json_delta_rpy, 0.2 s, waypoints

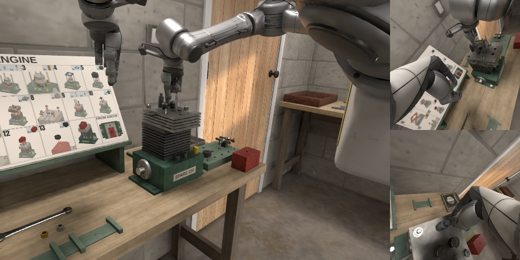R 696 -70 256, 1 1 -100, 66 -75 0, 1, tips 17 39 135, 17 63 134, 7 47 71, -11 45 63. L 595 197 351, -1 0 -100, -81 58 0, 11, tips 15 -31 134, 16 -70 136, 7 -47 80, -11 -44 71. Base. Camera 43 511 422, 64 -71 -29, -73 -68 6

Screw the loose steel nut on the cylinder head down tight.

{"right": {"position": {"x": 0.5, "y": -1.9, "z": -1.2}, "rotation": {"roll": 0.0, "pitch": 0.1, "yaw": 18.0}, "grip": 0.02, "thumb": {"thumb_x": 0.3, "thumb_y": -0.7, "thumb_z": -0.6}, "index": {"index_x": 0.0, "index_y": 1.0, "index_z": 0.0}, "middle": {"middle_x": -0.1, "middle_y": 0.0, "middle_z": 1.7}, "ring": {"ring_x": 0.0, "ring_y": 0.0, "ring_z": 0.4}}, "left": {"position": {"x": 0.1, "y": -2.1, "z": 0.5}, "rotation": {"roll": 0.1, "pitch": 0.0, "yaw": 0.0}, "grip": 0.10, "thumb": {"thumb_x": -0.2, "thumb_y": 0.0, "thumb_z": 0.0}, "index": {"index_x": -0.3, "index_y": -0.8, "index_z": -0.1}, "middle": {"middle_x": -0.2, "middle_y": 0.0, "middle_z": -0.3}, "ring": {"ring_x": -0.2, "ring_y": -0.1, "ring_z": -0.2}}, "base": {"forward": 0.1, "left": -0.1, "turn_left": 0.0}}
